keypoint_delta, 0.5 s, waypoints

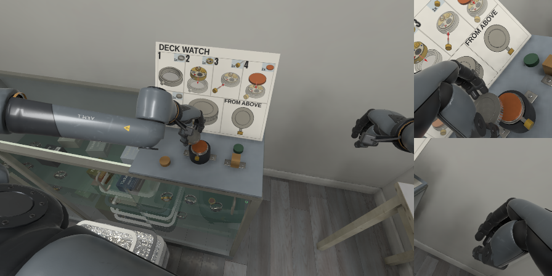R 398 409 340, 8 98 21, 29 -22 93, 8, tips 17 34 123, 25 59 124, 6 59 125, -14 59 121. L -47 491 429, 1 100 1, -51 1 -86, 51, tips 16 -10 123, 26 -77 125, 6 -78 125, -13 -42 57. Base. Head 22 50. Camera 590, 0 77 64, 100 0 0

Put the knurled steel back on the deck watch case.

R501499500498501496501499504t500501501i500500501m500500500r500500500 L523522489507500513492500488t502486499i499507499m500508498r500499499 B500500500
